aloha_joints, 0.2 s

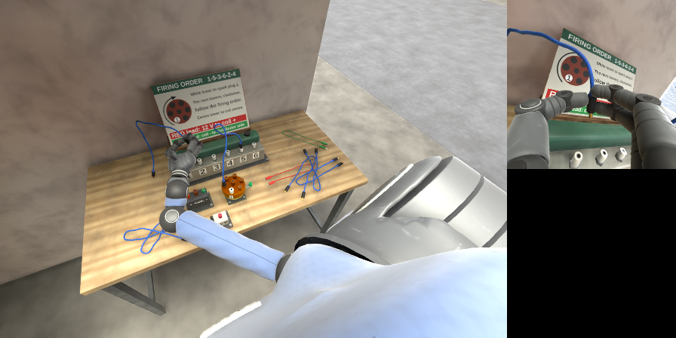R joints 9 6 -29 100 65 -13 60, 848 -268 255, 82 -57 5, -55 -77 34, 5, tips 0 -15 158, 15 8 160, -15 16 160. Torso joints 938. Base. Head -38 50. Camera 116 -52 900, 50 -40 -77, -62 -78 0
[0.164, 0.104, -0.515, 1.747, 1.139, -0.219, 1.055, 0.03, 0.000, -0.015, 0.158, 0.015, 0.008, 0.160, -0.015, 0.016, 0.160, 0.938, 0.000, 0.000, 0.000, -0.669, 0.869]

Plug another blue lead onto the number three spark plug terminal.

[0.093, 0.105, -0.489, 1.815, 1.160, -0.186, 1.194, 0.00, 0.000, 0.001, 0.148, 0.015, -0.006, 0.151, -0.015, 0.001, 0.153, 0.938, 0.000, 0.000, 0.000, -0.669, 0.869]
